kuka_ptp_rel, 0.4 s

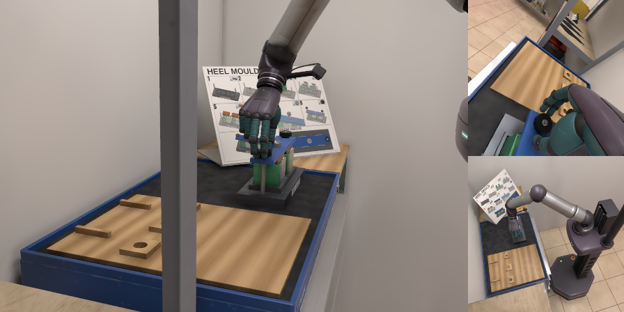R joints 21 57 -18 80 -131 -75 34, 509 -171 125, 0 0 -100, 7 100 0, 39, tips 15 20 124, 24 73 126, 7 74 125, -10 40 66, -21 39 59. Torso joints 931. Base. Camera 253 762 357, 32 -91 -25, -94 -34 3

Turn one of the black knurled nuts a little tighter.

GRIP(14.0)
SET_thumb({thumb_x 0.1, thumb_y 4.0, thumb_z 0.1})
SET_index({index_x 0.0, index_y -5.2, index_z 0.0})
SET_middle({middle_x 0.0, middle_y -5.6, middle_z 0.0})
